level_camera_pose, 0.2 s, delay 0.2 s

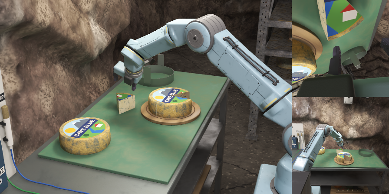R -57 636 1539, -8 87 49, -85 -31 43, 72. Camera 733, 0 40 91, 100 1 0
R486659635492587549415469543072

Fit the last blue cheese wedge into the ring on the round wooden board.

R483660628497598520437483576072
